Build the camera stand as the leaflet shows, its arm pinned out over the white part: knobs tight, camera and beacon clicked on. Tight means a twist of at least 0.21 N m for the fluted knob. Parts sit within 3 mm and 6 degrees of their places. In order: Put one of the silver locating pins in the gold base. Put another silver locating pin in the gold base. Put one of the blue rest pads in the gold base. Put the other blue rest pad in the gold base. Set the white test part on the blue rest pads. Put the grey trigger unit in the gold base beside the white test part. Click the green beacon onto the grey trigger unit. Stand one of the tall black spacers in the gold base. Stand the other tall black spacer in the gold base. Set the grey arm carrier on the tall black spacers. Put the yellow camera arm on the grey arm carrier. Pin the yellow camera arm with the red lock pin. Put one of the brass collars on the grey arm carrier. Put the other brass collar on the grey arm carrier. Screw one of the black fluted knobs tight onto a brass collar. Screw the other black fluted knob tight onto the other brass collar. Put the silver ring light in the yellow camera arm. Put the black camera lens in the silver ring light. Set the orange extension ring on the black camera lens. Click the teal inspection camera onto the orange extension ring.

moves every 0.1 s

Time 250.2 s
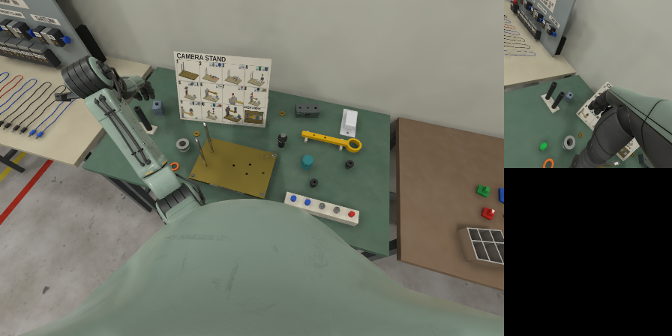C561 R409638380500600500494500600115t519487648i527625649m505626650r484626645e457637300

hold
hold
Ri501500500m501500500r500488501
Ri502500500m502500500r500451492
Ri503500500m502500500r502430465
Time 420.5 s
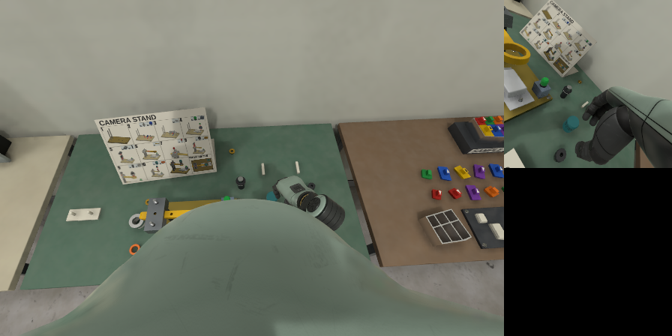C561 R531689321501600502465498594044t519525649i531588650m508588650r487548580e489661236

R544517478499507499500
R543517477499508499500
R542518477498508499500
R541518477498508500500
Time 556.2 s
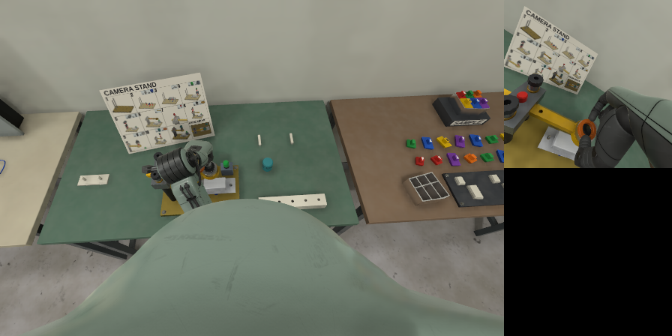C561 R457672350499600500511500599019t522529629i523581630m508554575r487551568e494662257

R516502517
R508503508
R502501502
hold
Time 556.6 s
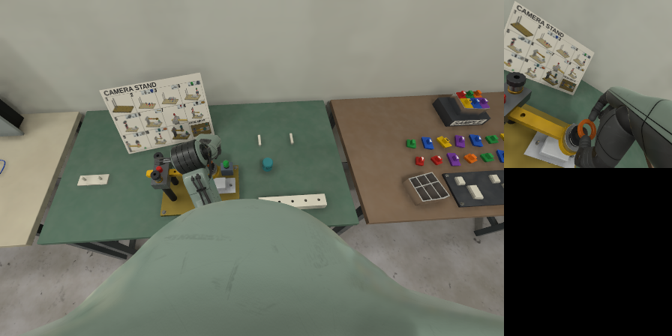C561 R461673355499600500511500599019t522529629i523581630m508554575r487551568e494662258

hold
hold
hold
hold
R500501500
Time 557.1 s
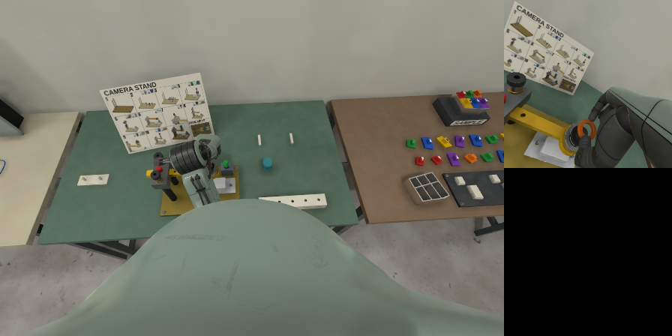C561 R461673355500600500511500599019t522529629i523581630m508554575r487551568e494662258

R501503500
R501505500
R501505500
R501505500500500501500
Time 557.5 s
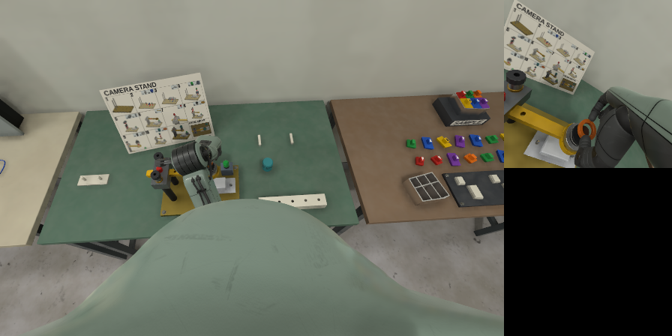C561 R461675355500600500511500599019t522529629i523581630m508554575r487551568e494662257

R501505500
R501505500
R500505501
R500506500
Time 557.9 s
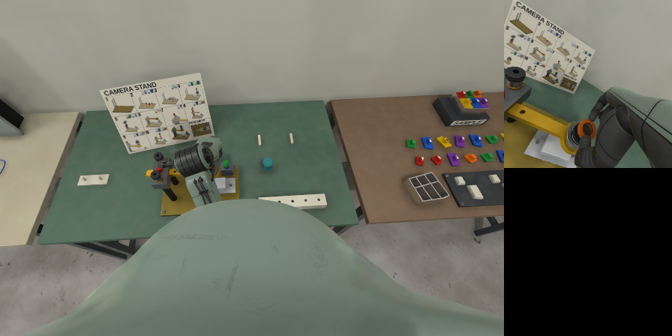C561 R462677355499600500511500599019t522529629i523581630m508554575r487551568e495662256

R500506500
R500506500
R500505500
R500505500
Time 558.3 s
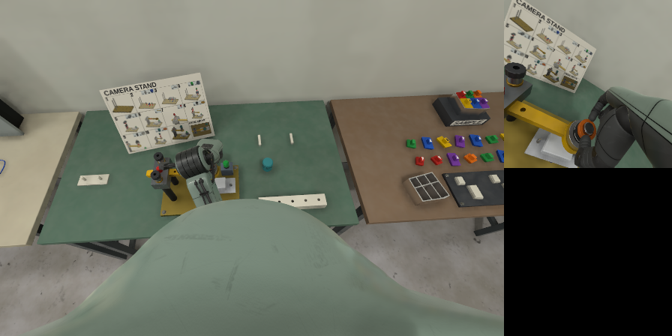C561 R462680355499600500511500599019t522529629i523581630m508554575r487551568e496662255

hold
hold
hold
R500501500t500503498i500497499
R500500500t500501500i500499500
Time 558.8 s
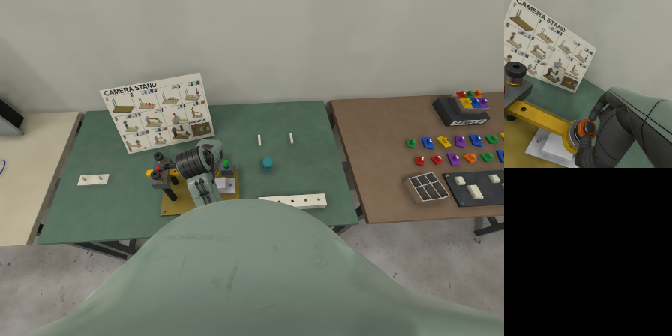C561 R462680355499600500511500599019t522530629i523582631m508554575r487551568e496662255

Rt500499500i500501500
R500499500
R500493500t500498500i500501500
R500485500t500498500i500501500
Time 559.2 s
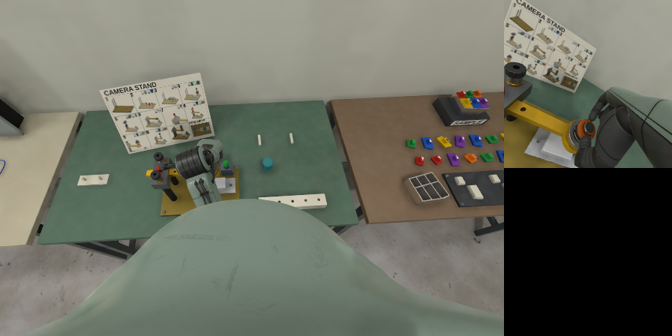C561 R462679355499600500511500599021t522528629i523583631m508554575r487551568e496662255

R500483500t500496500i499504500m500499504r500499503
R500486500t499493502i499507500m500499507r500498507
R500492500t499494504i499508503m500501508r500497508
Rt499496503i499505503m500500507r500499507
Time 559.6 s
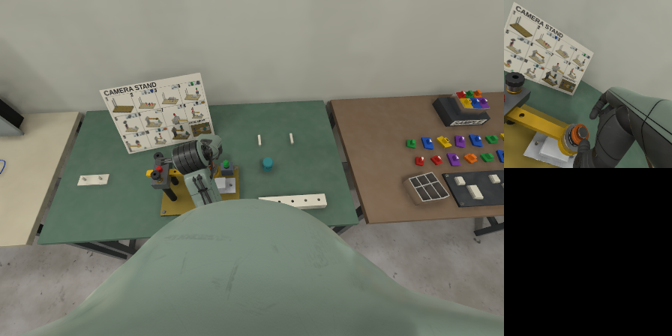C561 R462673355499600501511500599031t521522631i522590632m508553582r487549574e494662258

R500500500m500500506r500499505
Rm500499505r500500503
hold
Rt501498503i500504505m500500506
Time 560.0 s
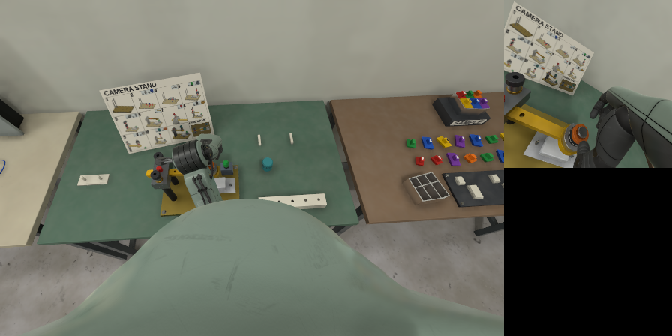C561 R462673355499600500511500599033t521520632i521592634m508552589r487548579e494662258

Rt501489512i502515514m499502525
Rt501478515i505525515m498527549
Rt498473511i505523509m500564552
Rt499480504i507515502m501561532
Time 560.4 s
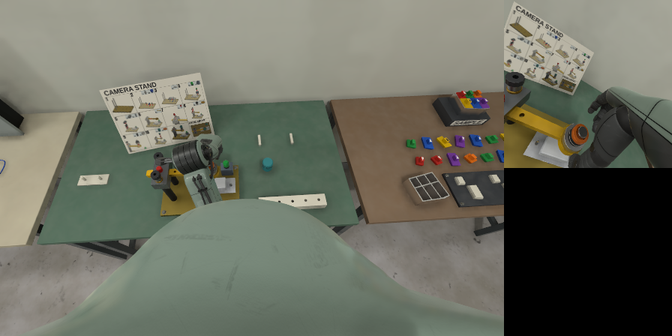C561 R462673355499600500511500599082t522498648i525619650m506580641r487548579e494662258

Rt498489499i506507499m502543509
Rm501519500
hold
Ri500501500
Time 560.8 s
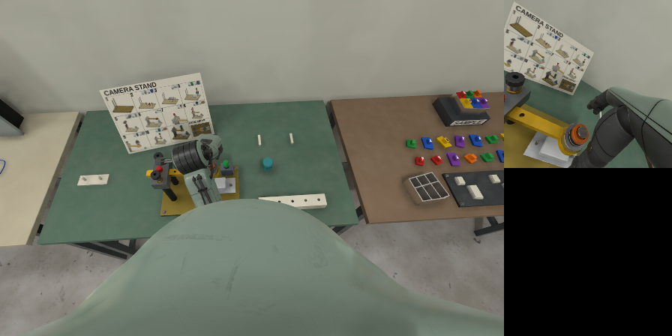C561 R462673355499600500511500599115t520487647i531625649m508625650r487548579e494662258

R501500500t500506501i500499500m500499499
R508501503500499500500t500510502i500495501m500495500
R517503506t500512501i500492501m500492500
R528512510500498500500t499511500i500490500m500490500
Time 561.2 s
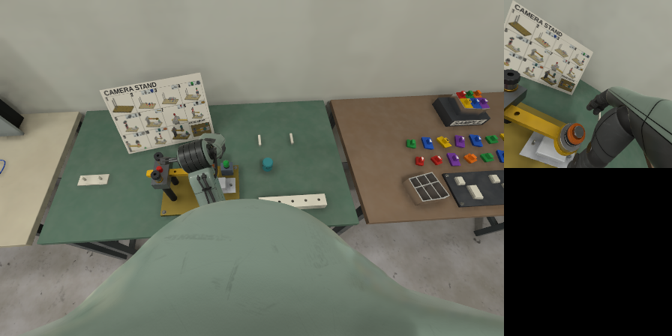C561 R466674356499600500510500599104t520497649i531619650m508621650r487548579e495662258

R535521513500496500500t499510500i500490500m500489500
R538525515501496500500t500510500i500490500m500489500
R539526516501497500500t500505500i500490500m500489500
R539526518500497499500i500501500m501500500
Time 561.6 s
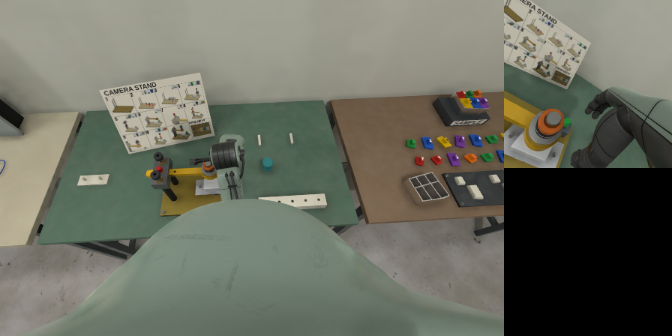C561 R481684362498600500504500600078t520509649i531606650m508606650r487548579e498662255

R538526519501497499500t500506500i499500500m500499500r500500499
R538526521501497499500t500502500i500498500m500497500r500500501
R538526521501497499500i500497500r500500501
R538525521501497500500i500497500m500496500
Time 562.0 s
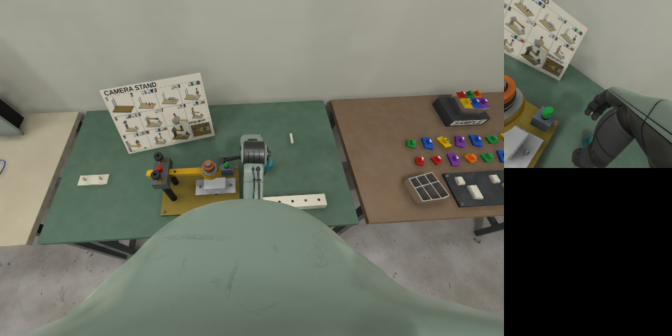C561 R498696371499600500499500600073t520512649i531604650m508603650r487548580e500662259

R538524520501497500500t500502500i500501500m500499500
R536524519501497499500t500506500i500498500m500498500r500500497
R532524518501498499500t500499500m500499500r500500499
R523520513501499499500r500500501
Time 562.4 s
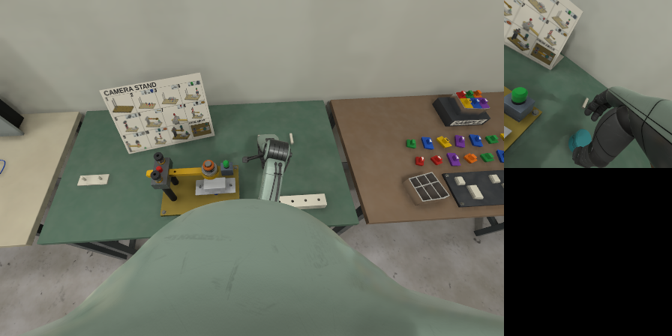C561 R514706380499600500495500600068t520515649i530603650m508601650r487548578e504661266

R513514507501499499500
R505507503r500500501
R501502500500500499500
hold
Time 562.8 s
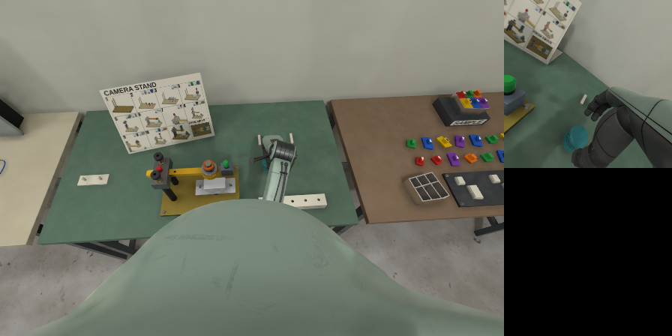C561 R518710382499600500494500600072t519511649i530602650m508601650r487548580e505660268

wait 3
R500500500
hold
hold
R501506500t500503500i500498500m500496500
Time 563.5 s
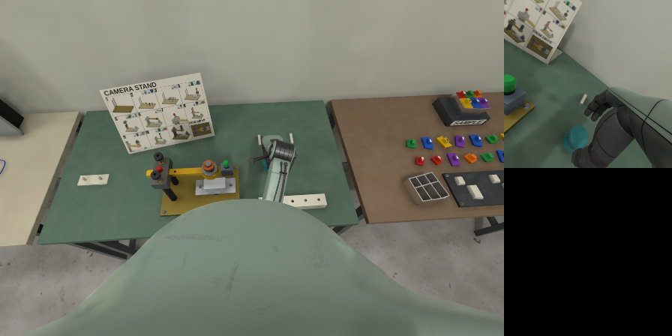C561 R518710382500600500494500600072t519511649i530602650m508601650r487548580e505660268

R501514500t500504500i500496500m500495500
R500519500t500504500m500495500
R500521500t500504500i500496500m500495500
R500518500t500504500i500496500m500495500
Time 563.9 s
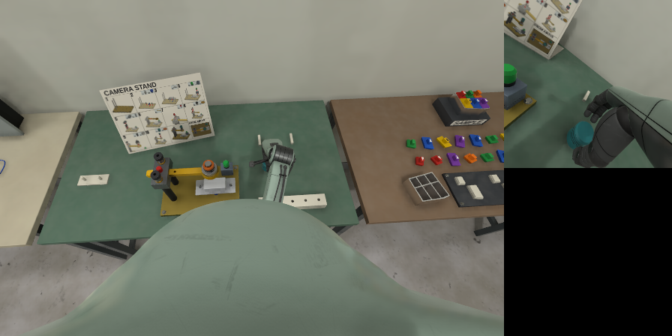C561 R518718382500600500494500600062t520515649i530598650m508595650r487548580e505660268

R500513500t500504500i500495500m500495500
R500506500t500504500i500495500m500495500
R500502499t500504500i500495500m500495500
Rt500504500i500494500m500495500
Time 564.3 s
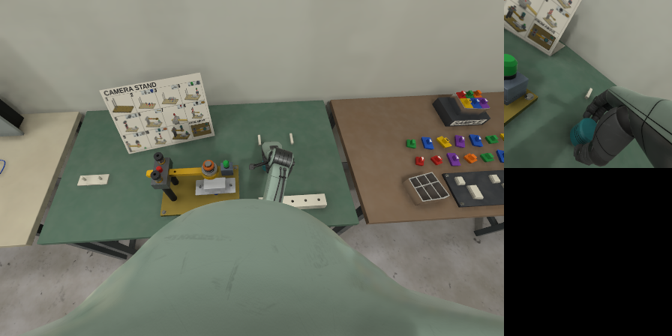C561 R518722382500600500494500600051t520520649i530592650m508589650r487548580e505660268

Rt500504500i500494500m500495500
Rt500504500i500494500m501500500
Rt500505500i500494500m500501500
Rt500500499i500494500
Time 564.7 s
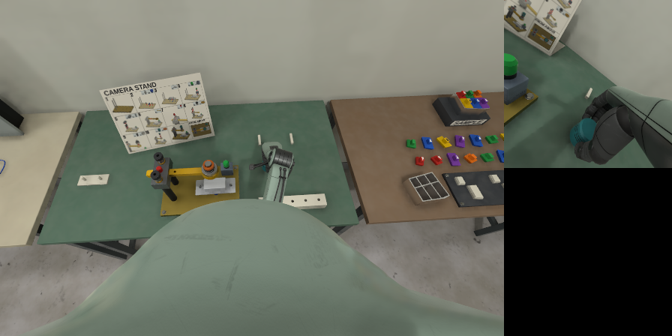C561 R518722382500600500494500600043t520524649i531585651m508587650r487548580e505660268

Rt500505499i500497499m500496499r500500499
Rt501513498i499494498m500492498r500500497
Rt502522496i499491497m500490497r500500496
Rr500500496
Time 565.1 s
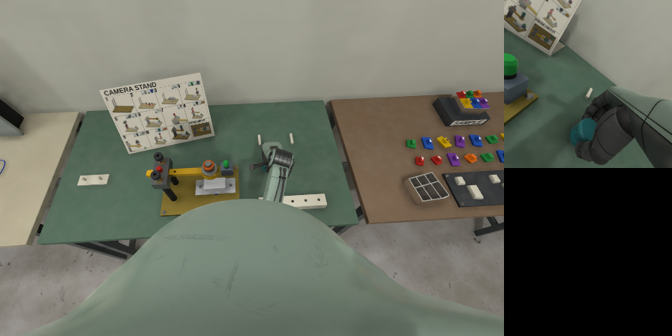C561 R518722381500600500494500600040t520525649i531584650m508584650r487548577e505660268

Rt502521495i499489497m500490497r500500497
Rt501515497i499492498m500493498r500500497
Rr500500497
Rr500501497
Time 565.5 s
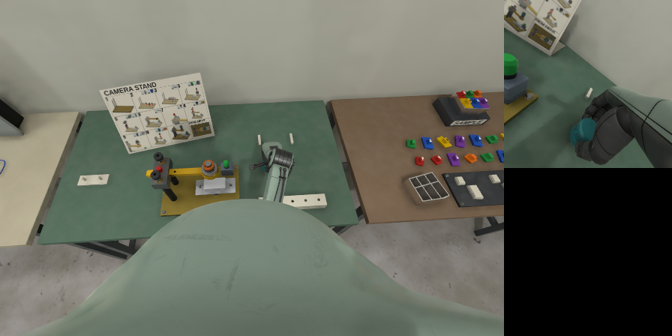C561 R518722381500600500494500600040t520525649i531584650m508584650r487549573e505660268

Rr500501497
R500498500
R499489500r500501497
R495478498
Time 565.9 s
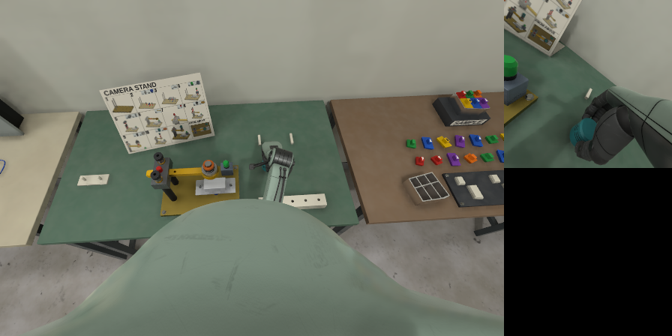C561 R518720381500600500494500600040t520525649i531584650m508584650r487550570e504660268

R485468493
R475462488t501516497r500502499
R469459485t501518496i499490498m499491497
R467460484t501520496m499490497
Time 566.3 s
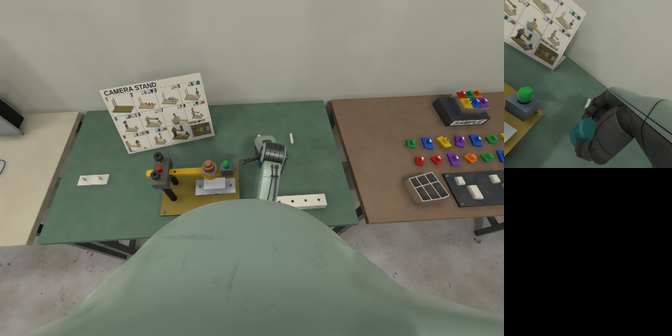C561 R508704377500600501494499600040t520525649i531584650m508584649r487552568e502661263

R467459485499499500500t502521495i498489498
R467459486
R468458486
R468457486
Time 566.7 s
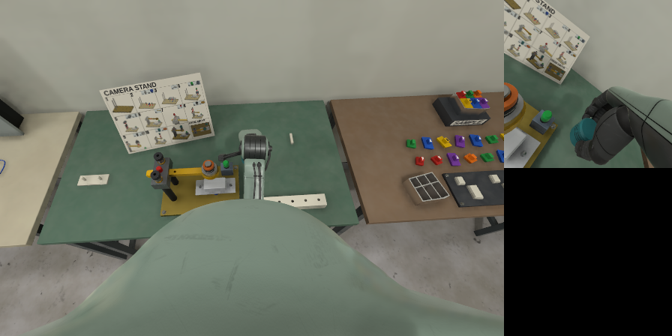C561 R494686370501600501493499600039t520526648i530584650m507584649r487552568e500662260

R468457486
R468457486
R466460485
R463464483
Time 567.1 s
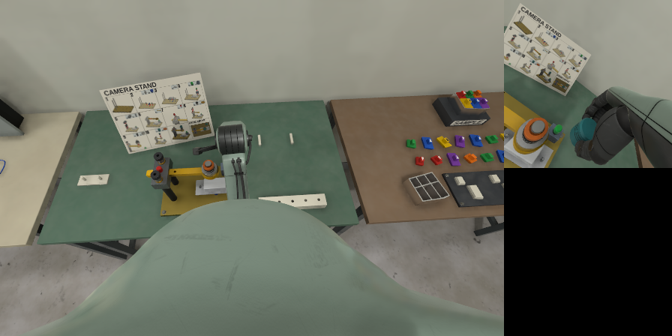C561 R480668364501600501493499600039t520526648i530584650m507584649r487552568e497661265

R460472482
R459481481t500520496
R467492485
R479501490
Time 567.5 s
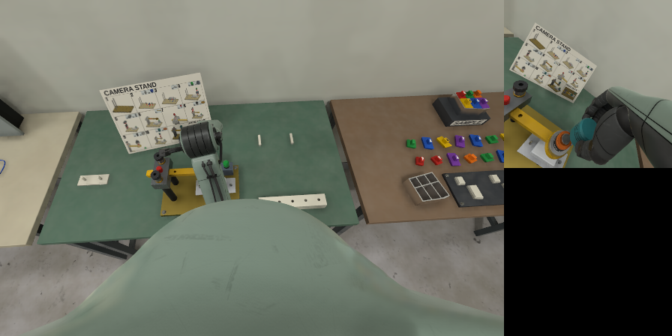C561 R464659356501600501493499600039t520525649i530584650m507584649r487552568e492660267

R491504496499500501500
hold
R500500500
hold
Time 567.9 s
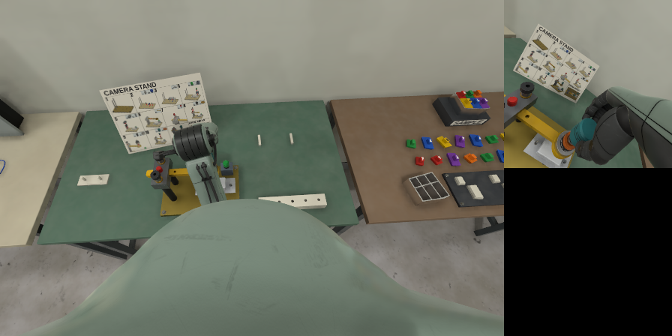C561 R461660355500600500493500600039t520525649i530584650m507584649r487552568e491660266

hold
R500499500
hold
hold
